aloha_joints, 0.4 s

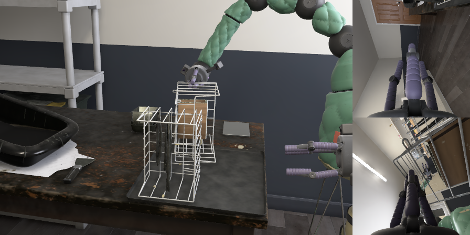R joints 51 32 24 81 -104 -84 119, 539 -402 256, 69 73 1, 0 1 -100, 6. L joints 20 38 23 86 -82 -56 -37, 685 149 237, 67 -73 -16, -47 -24 -85, 45. Torso joints 245. Camera 1267 597 555, -52 -79 -32, -84 55 2
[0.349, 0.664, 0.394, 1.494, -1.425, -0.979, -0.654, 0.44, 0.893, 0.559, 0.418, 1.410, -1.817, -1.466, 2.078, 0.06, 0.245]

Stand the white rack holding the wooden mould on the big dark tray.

[0.349, 0.664, 0.394, 1.495, -1.425, -0.980, -0.654, 0.44, 0.900, 0.616, 0.427, 1.378, -1.824, -1.475, 2.045, 0.00, 0.245]
